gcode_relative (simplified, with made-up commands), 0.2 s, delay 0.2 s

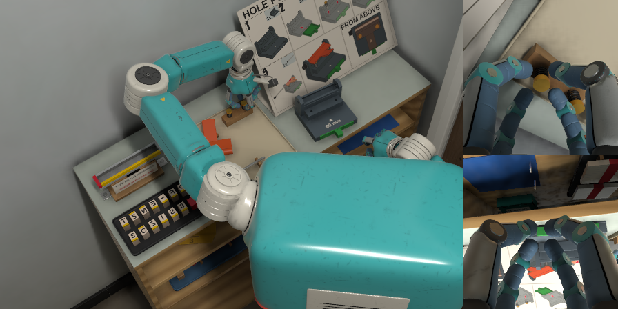R 384 -43 44, 57 39 -73, 9 85 52, 14, tips 0 -14 123, 14 0 124, 0 14 123, -13 0 123. L 497 311 54, 1 0 -100, -82 -57 -1, 26, tips 0 19 123, 19 0 123, 0 -20 123, -19 0 123. Base. Camera -569 79 1415, 54 15 -83, 14 -99 -9

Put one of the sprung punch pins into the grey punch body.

T1 G91 G1 X0.0 Y0.0 Z0.0 A0.0 B0.0 C0.0 S14.4
T2 G91 G1 X0.0 Y0.0 Z0.0 A0.0 B0.0 C0.0 S9.7
T2 M100 (thumb) 0.0 -4.4 0.0
T2 M100 (index) -3.8 0.0 0.2
T2 M100 (middle) 0.0 3.8 0.2
T2 M100 (ring) 2.9 0.0 0.1
